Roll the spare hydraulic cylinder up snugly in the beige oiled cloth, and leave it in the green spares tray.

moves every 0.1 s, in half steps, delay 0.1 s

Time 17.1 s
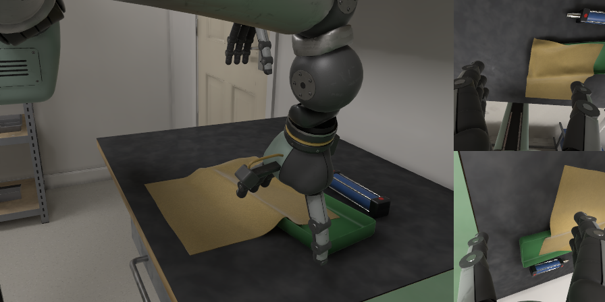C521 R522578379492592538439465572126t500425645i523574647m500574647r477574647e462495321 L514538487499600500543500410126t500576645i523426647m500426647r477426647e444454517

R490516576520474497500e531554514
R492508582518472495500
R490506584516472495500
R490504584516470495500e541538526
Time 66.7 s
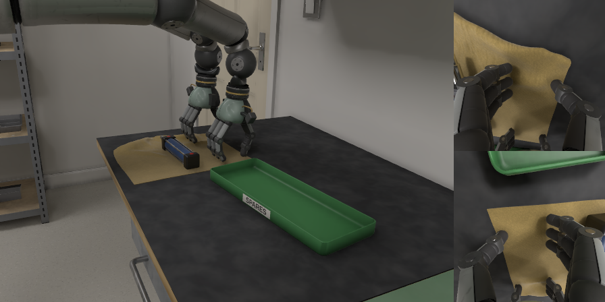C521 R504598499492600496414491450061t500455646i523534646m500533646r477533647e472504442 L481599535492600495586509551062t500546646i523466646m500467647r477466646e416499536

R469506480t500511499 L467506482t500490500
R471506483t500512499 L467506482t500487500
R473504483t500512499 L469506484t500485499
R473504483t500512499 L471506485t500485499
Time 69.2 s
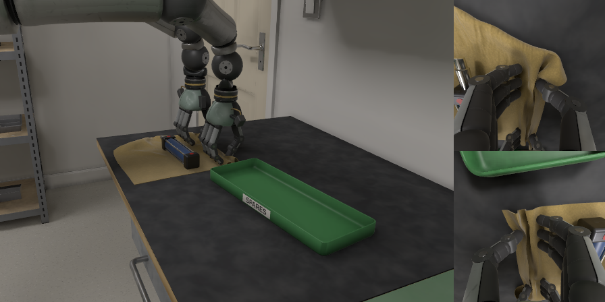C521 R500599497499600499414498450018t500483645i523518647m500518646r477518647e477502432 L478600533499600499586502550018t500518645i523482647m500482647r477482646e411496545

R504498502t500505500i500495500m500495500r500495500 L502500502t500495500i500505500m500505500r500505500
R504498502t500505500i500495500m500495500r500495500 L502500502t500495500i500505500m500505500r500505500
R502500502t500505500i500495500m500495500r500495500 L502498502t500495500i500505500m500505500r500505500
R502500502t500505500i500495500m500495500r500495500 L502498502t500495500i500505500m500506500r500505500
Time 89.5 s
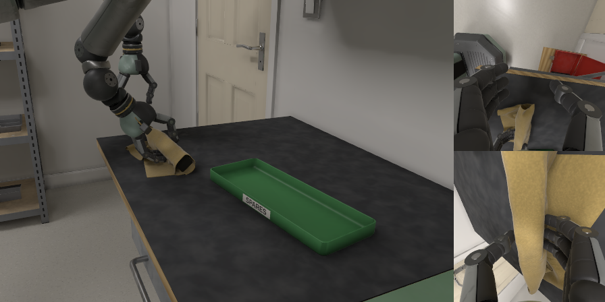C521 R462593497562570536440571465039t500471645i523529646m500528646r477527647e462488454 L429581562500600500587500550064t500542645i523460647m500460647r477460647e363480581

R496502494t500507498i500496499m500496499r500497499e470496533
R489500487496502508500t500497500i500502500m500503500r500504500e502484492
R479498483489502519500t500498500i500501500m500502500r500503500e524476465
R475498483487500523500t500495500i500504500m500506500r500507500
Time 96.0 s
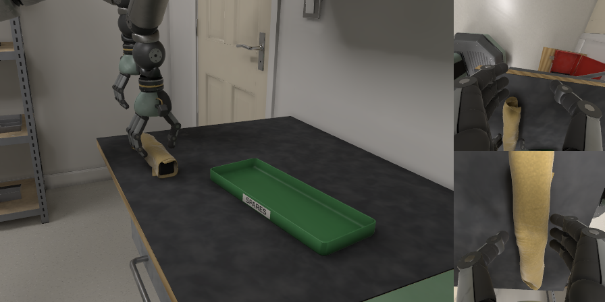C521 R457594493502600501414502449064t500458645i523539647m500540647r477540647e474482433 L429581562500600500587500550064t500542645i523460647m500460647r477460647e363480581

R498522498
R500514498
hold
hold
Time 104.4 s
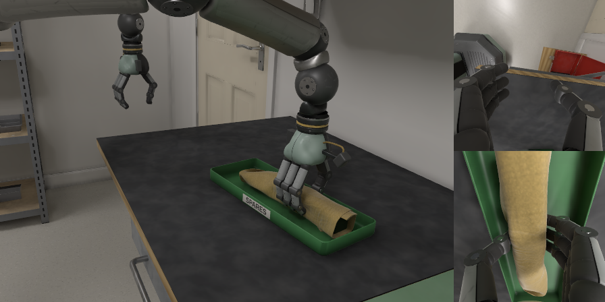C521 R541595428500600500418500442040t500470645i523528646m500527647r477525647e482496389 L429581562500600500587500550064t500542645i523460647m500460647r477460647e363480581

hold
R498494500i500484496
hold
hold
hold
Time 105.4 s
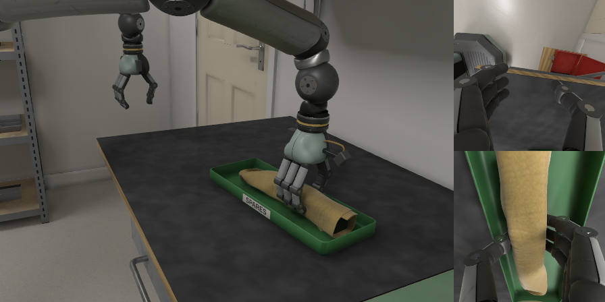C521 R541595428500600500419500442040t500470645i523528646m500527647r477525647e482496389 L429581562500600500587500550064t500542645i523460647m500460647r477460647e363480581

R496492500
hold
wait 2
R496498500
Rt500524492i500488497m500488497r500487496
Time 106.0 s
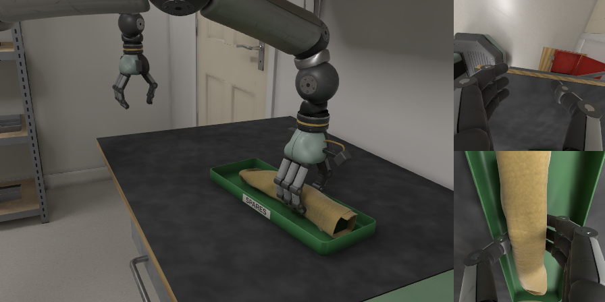C521 R541595428500600500419500442040t500470645i523528646m500527647r477525647e482496389 L429581562500600500587500550064t500542645i523460647m500460647r477460647e363480581

Rt500509497i500498499m500498499r500499498
Rt500495500i500506500m500507500r500509499
Rt500492500i500508500m500509500r500510499
Rt500491500i500508500m500508500r500510500
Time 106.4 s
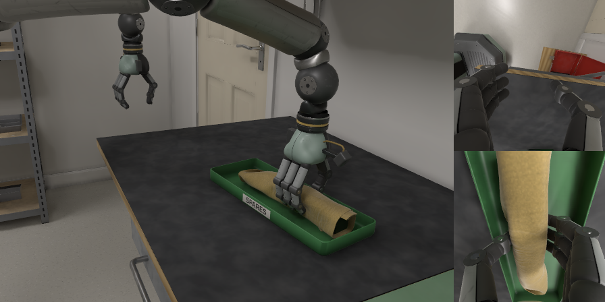C521 R541595428500600500419500442044t500469644i523531646m500530647r477530646e482496389 L429581562500600500587500550064t500542645i523460647m500460647r477460647e363480581

Rt500494500i500504500m500504500r500505500
Rt500498500
hold
R498494500r500499500
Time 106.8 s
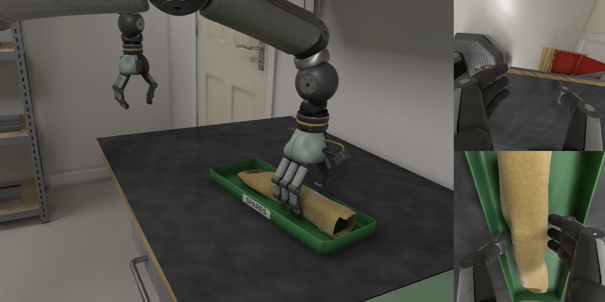C521 R540595428500600500419500442056t500462645i523536646m500536647r477537646e482496389 L429581562500600500587500550064t500542645i523460647m500460647r477460647e363480581

R498484500
R498464498
R494444496
R481434489
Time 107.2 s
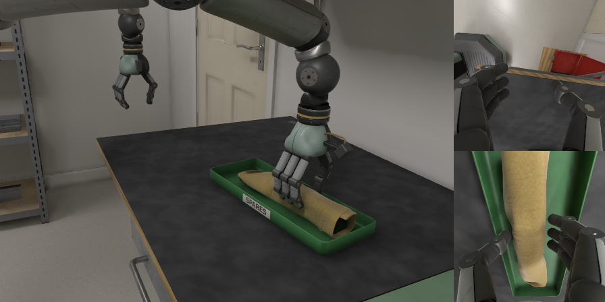C521 R540588428500600500419500442056t500462645i523536646m500536647r477536646e481492387 L429581562500600500587500550064t500542645i523460647m500460647r477460647e363480581

R463434480
R449440472
R442442465
R438446465
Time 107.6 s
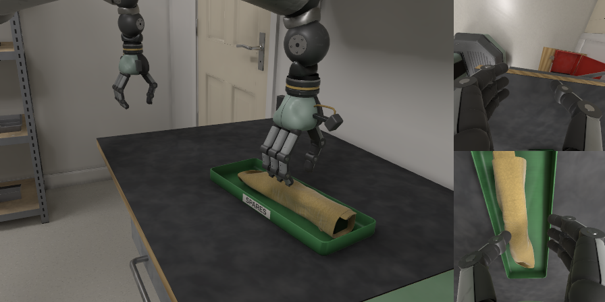C521 R530575422501600500419501442056t500462645i523536646m500536647r477536646e477486373 L429581562500600500587500550064t500542645i523460647m500460647r477460647e363480581

R440448467e472468449
R449456472e476468463
R461466480e481482471
R477482489
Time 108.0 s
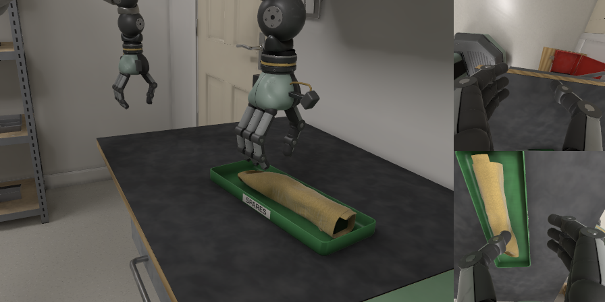C521 R520565416501600500419501442056t500462645i523536646m500536647r477536646e471480362 L429581562500600500587500550064t500542645i523460647m500460647r477460647e363480581

R492494496
hold
hold
hold
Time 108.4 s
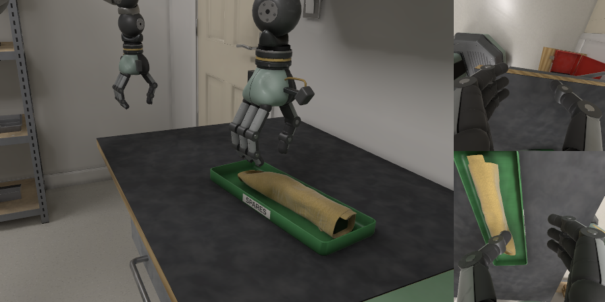C521 R519565415500600500419500442056t500462645i523536646m500536647r477536646e471480362 L429581562500600500587500550064t500542645i523460647m500460647r477460647e363480581

hold
hold
hold
hold
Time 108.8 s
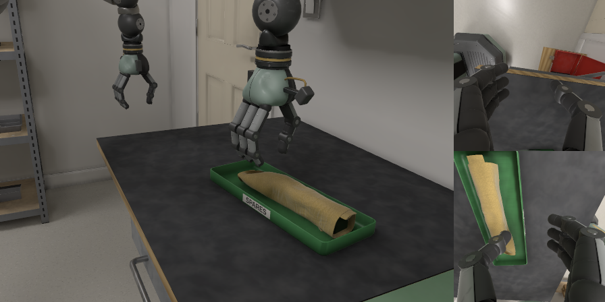C521 R519565415500600500419500442056t500462645i523536646m500536647r477536646e471480362 L429581562500600500587500550064t500542645i523460647m500460647r477460647e363480581

hold
hold
hold
hold
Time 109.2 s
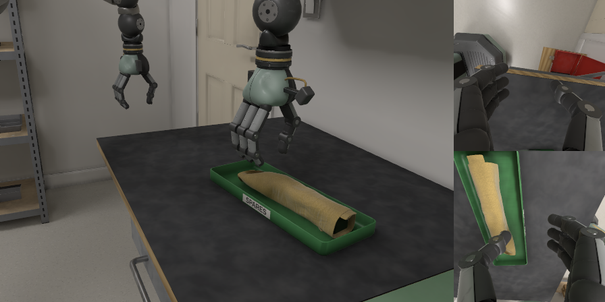C521 R519565415500600500419500442056t500462645i523536646m500536647r477536646e471480362 L429581562500600500587500550064t500542645i523460647m500460647r477460647e363480581

done
